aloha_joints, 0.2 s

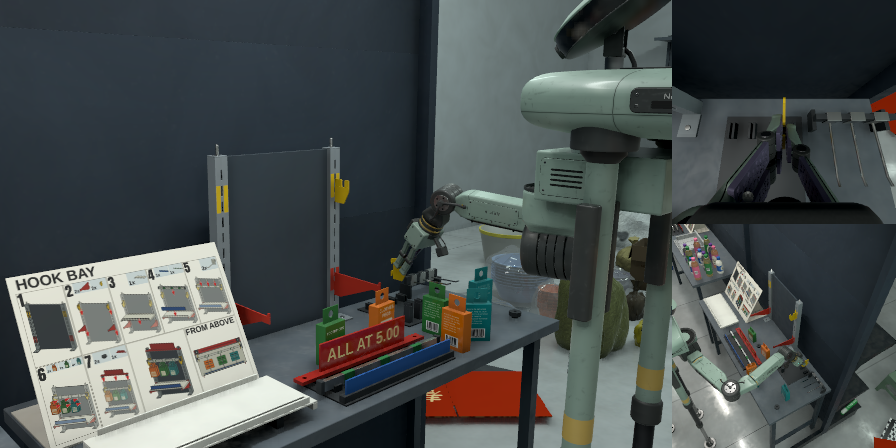R joints 78 84 -84 92 -105 62 -164, 833 -296 109, 58 -1 -82, -1 -100 0, 2. Torso joints 617. Base. Camera -328 1067 575, 71 -68 -19, -69 -72 0
[1.362, 1.465, -1.470, 1.607, -1.832, 1.081, -2.869, 0.02, 0.617, 0.000, 0.000, 0.000]

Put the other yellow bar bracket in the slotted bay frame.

[1.340, 1.520, -1.444, 1.696, -1.830, 1.131, -2.749, 0.00, 0.617, 0.000, 0.000, 0.000]
